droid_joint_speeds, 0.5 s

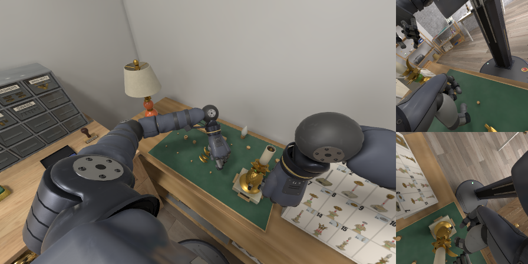R joints 94 18 -81 121 96 -97 -107, 382 -1 245, 55 30 -78, -67 -39 -63, 12, tips 15 28 125, 15 66 126, 7 44 74, -10 40 66, -21 39 59. L joints 45 51 -52 98 105 -89 -81, 420 203 77, -6 -6 -100, 49 87 -8, 13, tips 17 -27 106, 18 -67 108, 6 -43 74, -10 -40 66, -21 -39 59. Torso joints 658. Base. Camera 113 51 612, 55 44 -71, 63 -78 0

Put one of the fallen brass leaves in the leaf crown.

[0.00, 0.00, 0.00, 0.00, 0.00, 0.00, 0.00, 0.87, 0.000, 0.000, 0.000, 0.000, 0.000, 0.000, 0.000, 0.000, 0.000, 0.000, 0.000, 0.000, 0.000, 0.000, 0.000, 0.15, -0.08, -0.17, -0.12, -0.05, -0.29, -0.64, 0.86, 0.000, 0.000, 0.000, 0.000, 0.000, 0.000, 0.000, 0.000, 0.000, 0.000, 0.000, 0.000, 0.000, 0.000, 0.000, -0.001, 0.000, 0.000, 0.000]
